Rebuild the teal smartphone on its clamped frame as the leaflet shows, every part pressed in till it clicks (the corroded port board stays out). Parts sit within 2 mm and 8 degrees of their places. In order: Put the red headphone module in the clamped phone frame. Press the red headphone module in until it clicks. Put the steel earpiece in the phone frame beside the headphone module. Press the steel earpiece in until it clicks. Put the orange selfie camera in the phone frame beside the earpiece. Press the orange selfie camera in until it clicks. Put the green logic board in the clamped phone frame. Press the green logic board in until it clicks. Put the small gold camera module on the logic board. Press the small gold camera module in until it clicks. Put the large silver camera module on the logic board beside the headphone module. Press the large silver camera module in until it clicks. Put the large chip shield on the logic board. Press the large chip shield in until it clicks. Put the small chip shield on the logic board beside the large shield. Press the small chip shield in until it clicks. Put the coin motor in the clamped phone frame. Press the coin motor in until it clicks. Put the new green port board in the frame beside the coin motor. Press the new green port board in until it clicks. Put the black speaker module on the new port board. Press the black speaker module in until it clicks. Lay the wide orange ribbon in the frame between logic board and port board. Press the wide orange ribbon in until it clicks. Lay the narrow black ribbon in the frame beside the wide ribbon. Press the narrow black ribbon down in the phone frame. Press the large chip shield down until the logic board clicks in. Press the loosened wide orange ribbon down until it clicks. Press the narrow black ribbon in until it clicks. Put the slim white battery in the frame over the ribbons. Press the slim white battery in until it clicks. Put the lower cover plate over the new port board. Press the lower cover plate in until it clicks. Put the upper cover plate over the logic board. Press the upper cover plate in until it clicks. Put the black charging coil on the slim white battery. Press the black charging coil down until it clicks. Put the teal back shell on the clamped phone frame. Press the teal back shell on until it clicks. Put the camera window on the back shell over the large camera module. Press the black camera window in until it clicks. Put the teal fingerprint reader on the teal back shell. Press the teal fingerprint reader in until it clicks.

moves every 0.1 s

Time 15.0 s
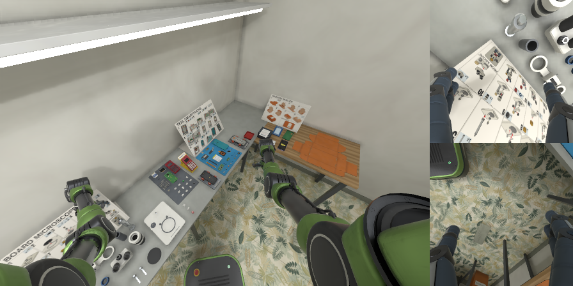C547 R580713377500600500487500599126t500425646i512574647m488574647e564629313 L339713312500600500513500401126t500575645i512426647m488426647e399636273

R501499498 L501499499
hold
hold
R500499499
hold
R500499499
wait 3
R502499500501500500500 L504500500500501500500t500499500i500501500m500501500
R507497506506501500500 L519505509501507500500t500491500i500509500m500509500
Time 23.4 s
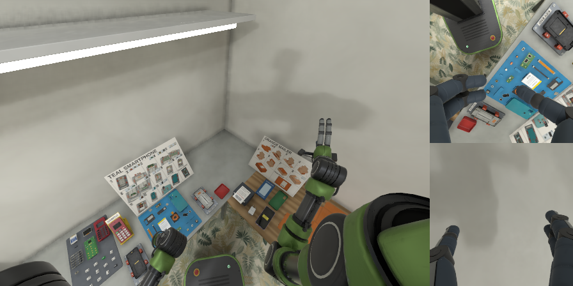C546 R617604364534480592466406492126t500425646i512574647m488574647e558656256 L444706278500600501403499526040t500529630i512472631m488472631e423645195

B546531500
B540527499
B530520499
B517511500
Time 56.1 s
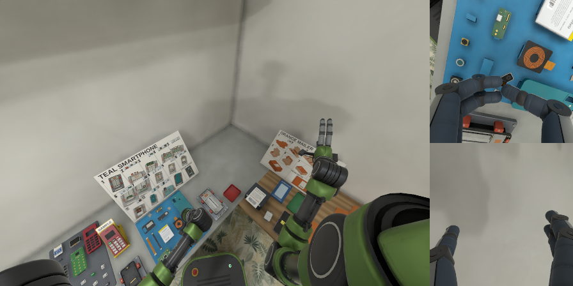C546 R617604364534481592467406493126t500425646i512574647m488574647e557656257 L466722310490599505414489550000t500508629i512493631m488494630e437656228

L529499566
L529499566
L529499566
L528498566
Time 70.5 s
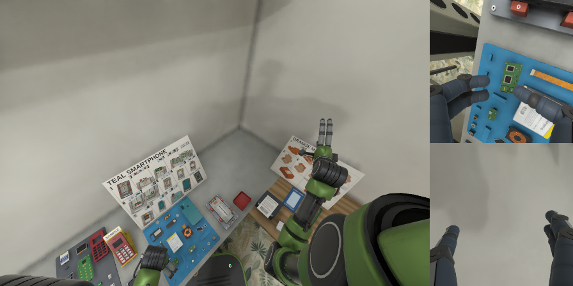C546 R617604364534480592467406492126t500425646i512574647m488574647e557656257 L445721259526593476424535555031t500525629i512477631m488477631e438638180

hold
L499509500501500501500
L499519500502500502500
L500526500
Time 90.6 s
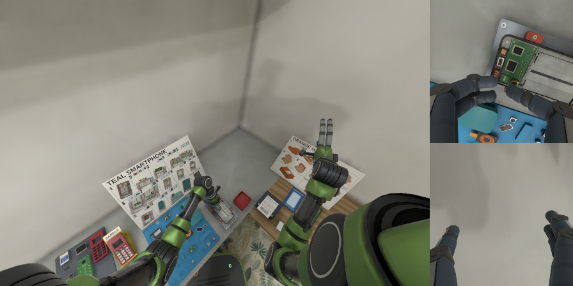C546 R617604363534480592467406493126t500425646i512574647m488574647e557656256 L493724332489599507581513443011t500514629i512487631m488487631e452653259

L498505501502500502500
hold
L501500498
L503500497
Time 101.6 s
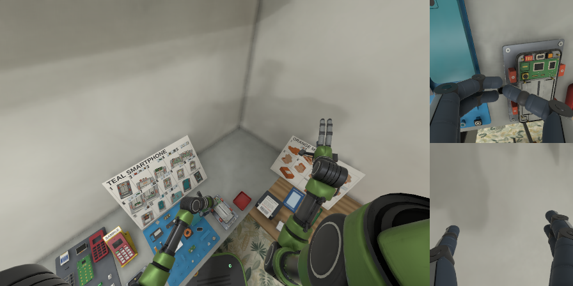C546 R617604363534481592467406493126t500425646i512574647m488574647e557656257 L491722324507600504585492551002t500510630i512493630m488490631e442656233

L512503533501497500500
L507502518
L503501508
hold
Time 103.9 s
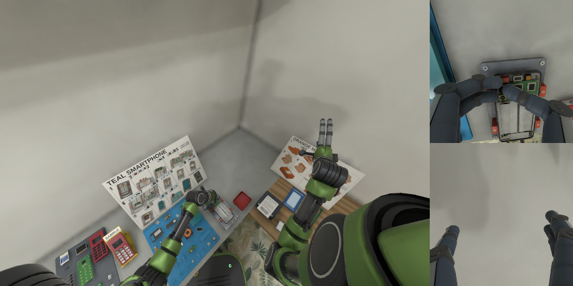C546 R617604363534480592467406493126t500425646i512574647m488574647e557656257 L494726333507600505584492554002t500511630i512492630m488489631e445656241

Lt500504500i500496500m500496500
Li500495500m500497500
hold
hold
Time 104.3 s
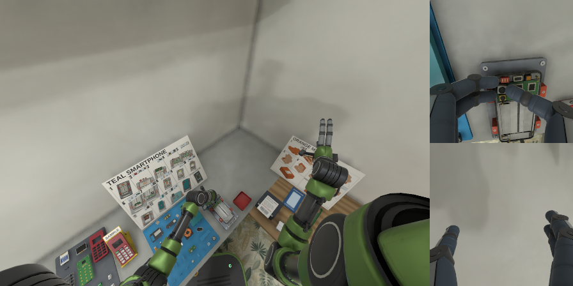C546 R617604363534480592467406493126t500425646i512574647m488574647e557656256 L494727333507600505584492554010t500514630i512488630m488486631e445656241

L500498499t500502500i500497501m500499500
L500494499
L499490499
L499491499i500499500
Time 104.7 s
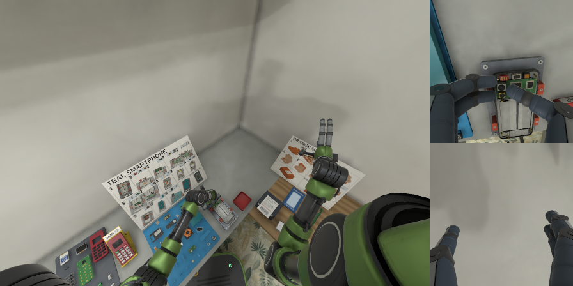C546 R617604363534480592467406493126t500425646i512574647m488574647e557656256 L494725333507600505584492554013t500516630i512485631m488486631e445656241

L499494499
hold
hold
hold
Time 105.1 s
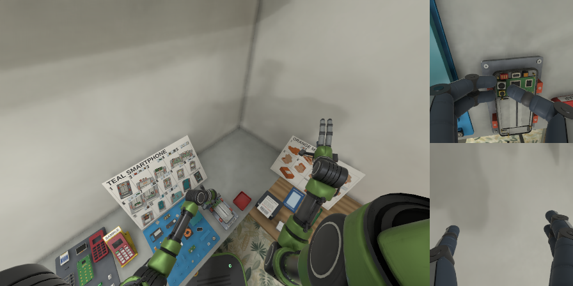C546 R617604363534480592467406493126t500425646i512574647m488574647e557656256 L494724333507600505584492554014t500516630i512485631m488486631e445656241

L498500494492501511500
L496501490486500520500
L495503492487500519500
L497506495
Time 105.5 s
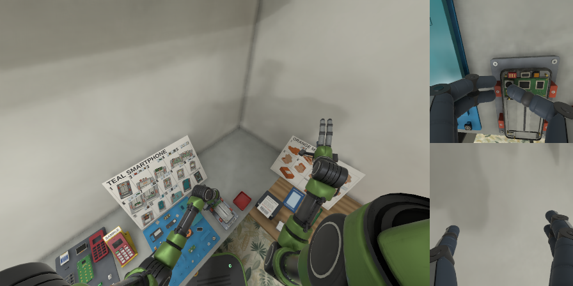C546 R617604363535481592467406493126t500425646i512574647m488574647e557656256 L493725330489599493583513554014t500516630i512485631m488485631e448655247

L498505498497500504500
L499503498499499502500
L499502498500493501500
L499502497500488500500
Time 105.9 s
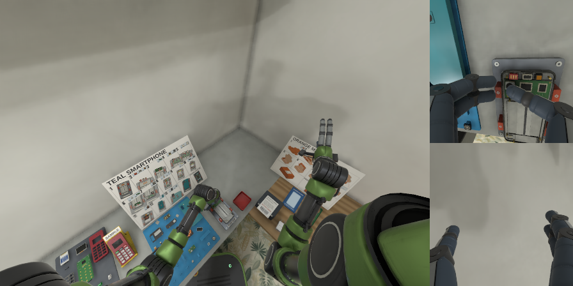C546 R617604363534480592467406493126t500425646i512574647m488574647e557656257 L493725330487599491581516557013t500515629i512485631m488485631e449655248

L499502497500489500500t500501501
L499502498500493500500
L499504498
L498506498t500502501
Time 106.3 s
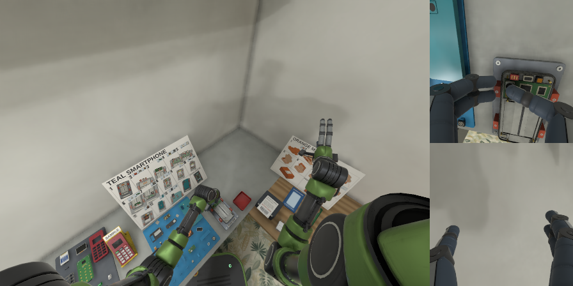C546 R617605363534480592467406493126t500425646i512574647m488574647e557656257 L493726330488599490576516563012t500515628i512485631m488485631e448655248

L498507498t500502502
L498508498
Lt500503503
hold
Lt500505504
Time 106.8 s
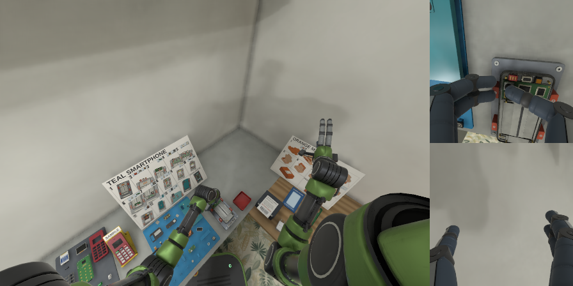C546 R617605364534480592467406493126t500425646i512574647m488574647e557656257 L493726331488599491576515564011t500514627i512485631m488485631e449655248

Lt500506505
hold
Lt500507506
L497500497
L497489497t500508506
L491484495t500517505i500492500m500491499
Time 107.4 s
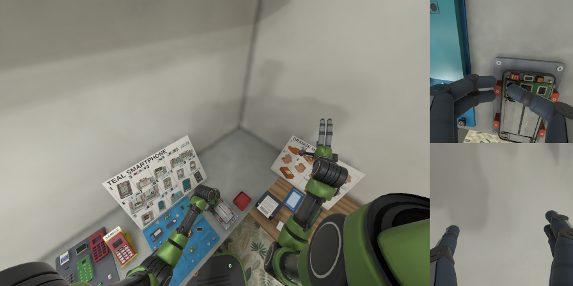C546 R617605364534480592467406493126t500425646i512574647m488574647e557656257 L493724330488599490576516563017t500519632i512485631m488485631e448655248

L481485493501500501500t500524502i500486500m500486499
L464490488t500511498
L446496483502499502500t500501497m500492500
L435498480503499503500
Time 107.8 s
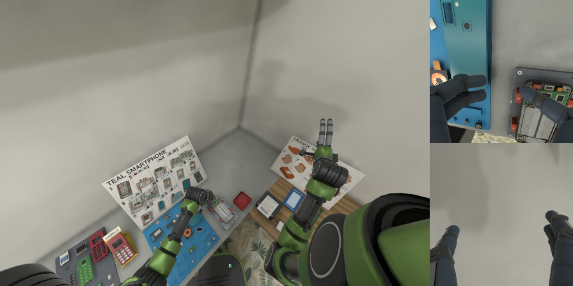C546 R617604363534480592467406493126t500425646i512574647m488574647e557656256 L480721326487599492575515564043t500532631i512472631m488472630e444656240

L429499478503499504500t500497498
L427500477503499504500
L427500478503499504500
L427499478503499504500
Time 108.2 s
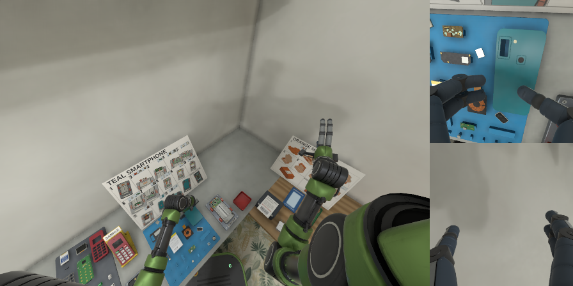C546 R617604363534480592466406493126t500425646i512574647m488574647e557656257 L455721319483598495574516566042t500530629i512471631m488471630e441656226

L427499478503499504500
L427499477503499504500
L427499477503499505500
L427499478503499505500
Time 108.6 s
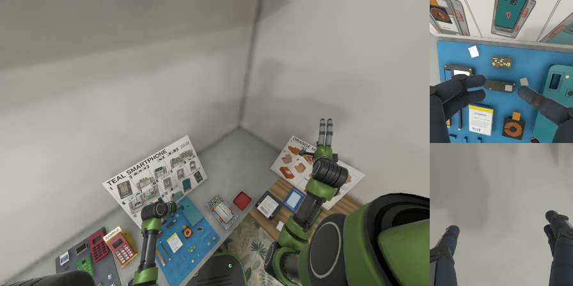C546 R617604363534480592466406493126t500425646i512574647m488574647e557656257 L430721312480598498572516567042t500530629i512471631m488471630e445655218

L427499478503499505500
L439505482503499504500
L462515488
L483519494
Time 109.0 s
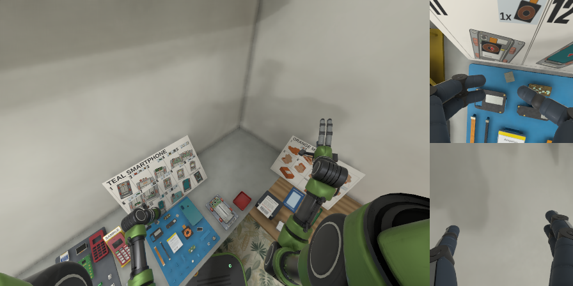C546 R617604364534480592466406493126t500425646i512574647m488574647e557656257 L412724307477597501571516568042t500530629i512471631m488471630e451654218

L494514498
hold
hold
L500500499
hold
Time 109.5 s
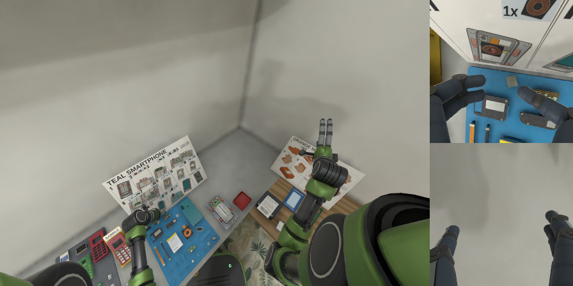C546 R617604363534480592466406493126t500425646i512574647m488574647e557656257 L411726307476597501571517568042t500530629i512471631m488471630e451654218

L500501499500499500500
L500507498500496500500
L501513498500493500500
L501516498500494500500
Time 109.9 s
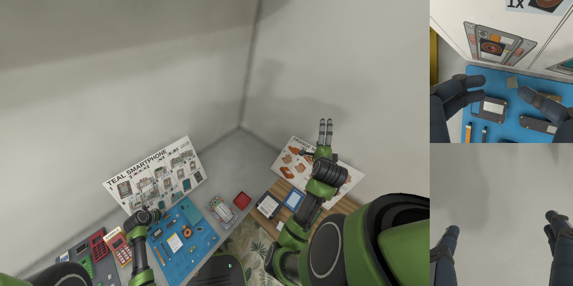C546 R617604364534480592466406493126t500425646i512574647m488574647e557656257 L411729307476597500568517572042t500530629i512471631m488471630e451654218

L500514499
L500509499
L499505499
L498502497
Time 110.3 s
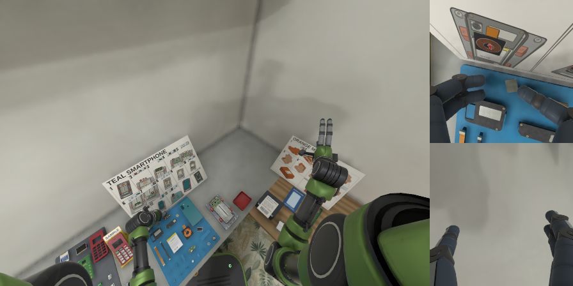C546 R617604364534480592466406493126t500425646i512574647m488574647e557656257 L411732306476597499566517573042t500530629i512471631m488471630e450654219

L496501495
L493500491
L491500489
L491500489
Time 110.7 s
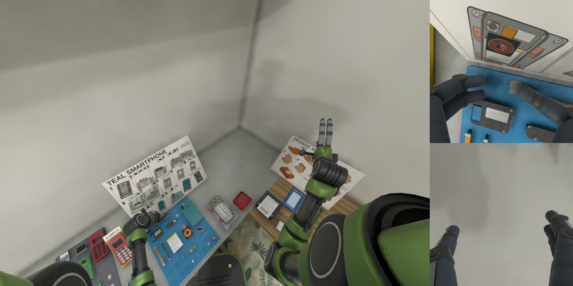C546 R617604364534480592466406493126t500425646i512574647m488574647e557656257 L409733304476597499566517573042t500530629i512471631m488471630e452654219

L493500492
hold
hold
hold
hold
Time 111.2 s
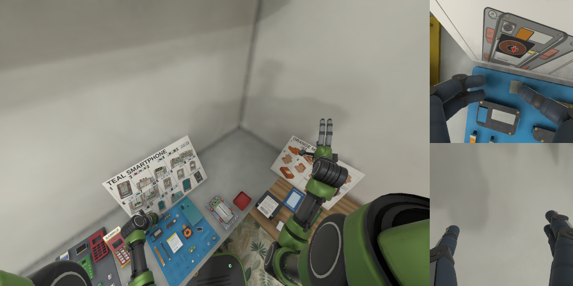C546 R617604364534480592466406493126t500425646i512574647m488574647e557656257 L407733303476597499566517573042t500530629i512471631m488471630e452654218

L500488499
L500477500t500496500i500504500m500504500
L499474502t500488500i500512500m500512500
L499480503500502500500i500512500
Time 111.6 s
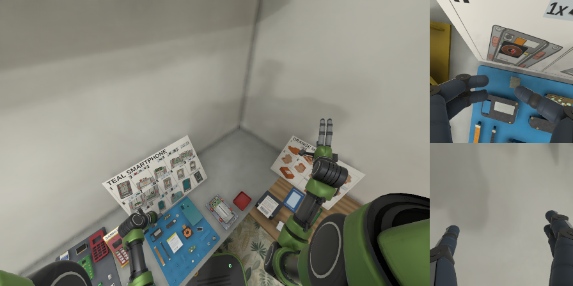C546 R617604364534480592466406493126t500425646i512574647m488574647e557656257 L407726303476597499566517573029t500523629i512478631m488478631e453654218

L503489499500515499500t500497499i500503499m500502499
L508495493500531497500t500490494i500508496m500508496
L511499490500542496500t500497499i500503499m500502499
L511500490500546495500t500491496i500508498m500508498
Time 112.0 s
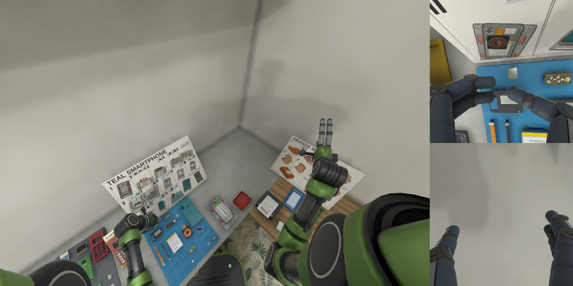C546 R617604364534480592466406493126t500425646i512574647m488574647e557656257 L410724302479598507588515545014t500516626i512485629m488484628e453654218

L510500491499547495500t500502503i500499502m500500502
L509500492498548495500t500498500i500502500m500502500
L508499493497548496500t500504504i500497502m500498502
L508500493497547497500
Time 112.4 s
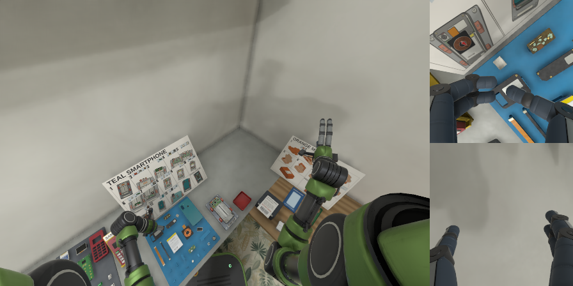C546 R617604364534480592466406493126t500425646i512574647m488574647e557656257 L413725299490599514599511491013t500516628i512485630m488485630e451655223

L507500495500545501500
L505500496503543505500m500499501
L504500497506543509500
L504500498506545511500
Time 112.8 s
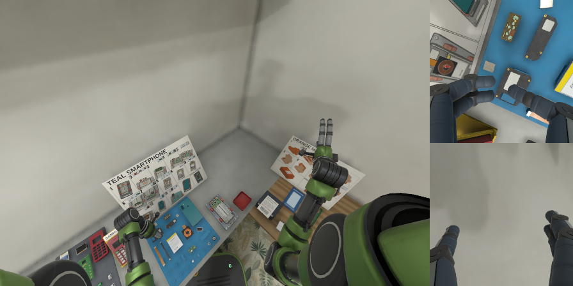C546 R617604363534480592466406493126t500425646i512574647m488574647e557656257 L415725298493597522580518444016t500518630i512484631m488484631e450655224

L504500498504548512500
L503500499501550512500
L502500501498551512500
L500500503495553511500
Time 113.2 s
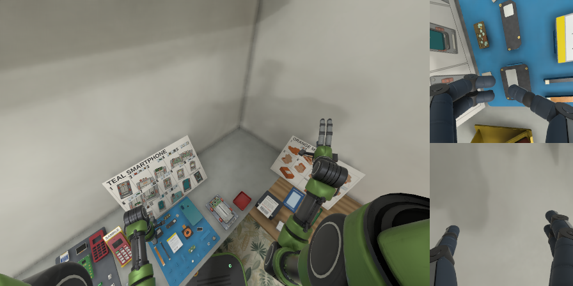C546 R617604364534480592466406493126t500425646i512574647m488574647e557656257 L416725298494596527532527409016t500518630i512484631m488484631e449655221

L499499504492553510500
L498499505489552509500
L497499507486550508500
L496500509483547507500
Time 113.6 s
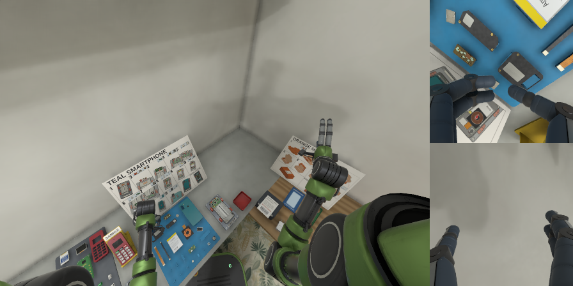C546 R617604364534480592466406493126t500425646i512574647m488574647e557656257 L416725301498599516471515405017t500518630i512484631m488484631e446656225

L492500514480543505500
L489501517479537504500
L488505517485528503500
L491510512492518502500
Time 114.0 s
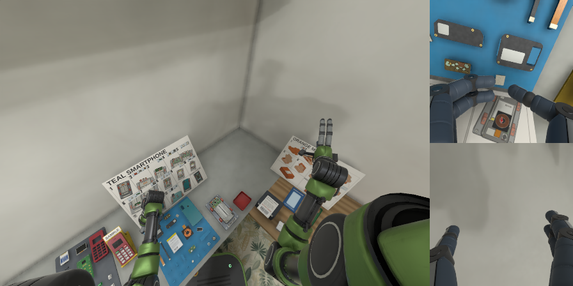C547 R617604363534481592466406493126t500425646i512574647m488574647e557656256 L412726305496600496435494424017t500518630i512484631m488484631e442656236

L495510505497510501500
hold
hold
hold
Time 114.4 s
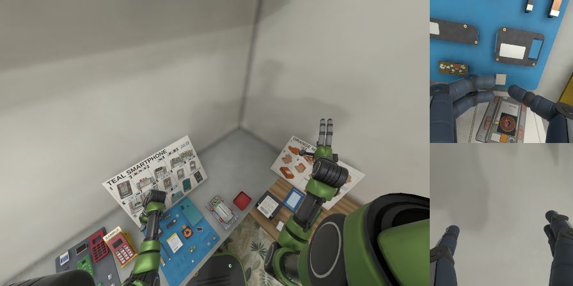C546 R617604363534480592466406493126t500425646i512574647m488574647e557656257 L411728307495600495430493429017t500518630i512484631m488484631e442656239

hold
hold
L501508497501507499500
L503515495502512498500
L503517495502512498500
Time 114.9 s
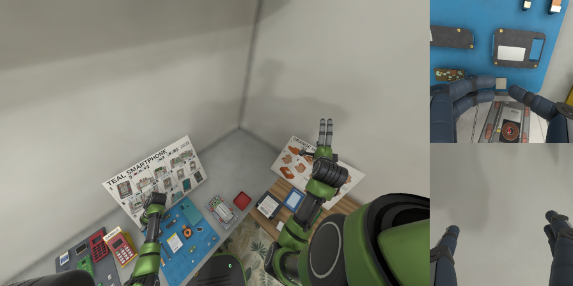C546 R617604363534480592466406493126t500425646i512574647m488574647e557656256 L412731306496600496425494434017t500518630i512484631m488484631e442656237

L502514497
L500509499
L500506500
hold
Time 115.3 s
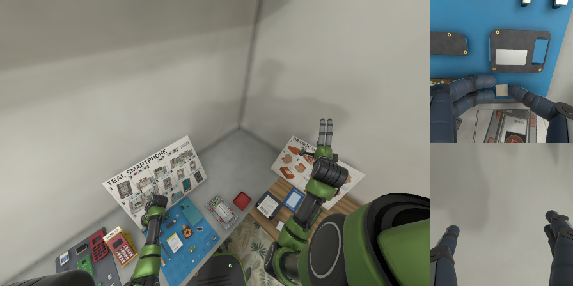C546 R617604363534480592466406493126t500425646i512574647m488574647e557656257 L412734306496600497422495437017t500518630i512484631m488484631e442656236

hold
Lt500496500i500504500m500504500
Lt500495500i500505500m500505500
Li500505500m500505500
Lt500495500i500505500m500505500
